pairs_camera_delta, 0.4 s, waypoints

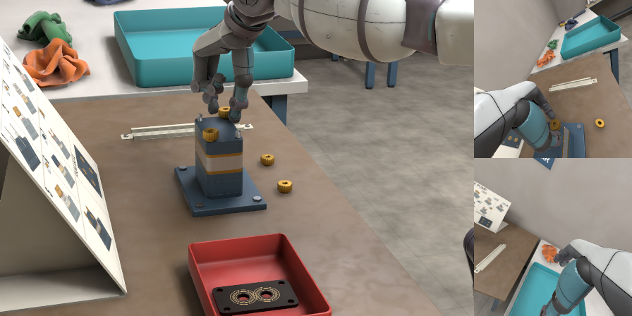R 56 -595 1699, -1 92 40, -99 4 -12, 119, tips 21 -14 152, 30 130 154, 6 130 155. L -23 -85 1312, 0 92 40, 70 28 -66, 16, tips 22 -32 153, 23 -84 155, 9 -54 93. Camera 585, 1 -92 -40

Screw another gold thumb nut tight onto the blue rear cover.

R: position x=+0 y=+0 z=+0 rotation rx=+0.1 ry=+0.0 rz=+0.0 | L: position x=+1 y=+0 z=-2 rotation rx=+0.4 ry=-31.1 rz=-12.6 grip=-1 thumb thumb_x=+0 thumb_y=+0 thumb_z=+0 index index_x=+0 index_y=-1 index_z=+0 middle middle_x=-1 middle_y=+0 middle_z=+0
